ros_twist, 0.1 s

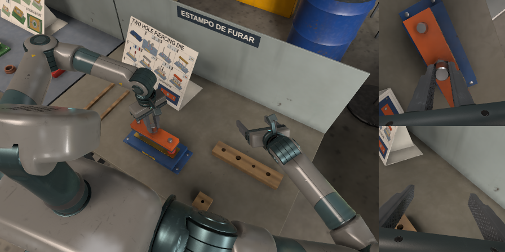R 606 -268 208, 71 42 -57, 51 -86 0, 100. L 481 95 165, 0 0 -100, -86 52 0, 24. Base. Camera -22 -252 1051, 52 20 -83, 34 -94 -1

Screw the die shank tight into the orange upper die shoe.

right_twist: {linear: {x: 0.000, y: 0.000, z: 0.000}, angular: {x: 0.00, y: 0.00, z: 0.00}}
right_gripper: {position: 0.100}
left_twist: {linear: {x: 0.000, y: 0.000, z: 0.000}, angular: {x: 0.02, y: 0.00, z: -2.03}}
left_gripper: {position: 0.011}
cmd_vel: {linear: {x: 0.000, y: 0.000}, angular: {z: 0.00}}
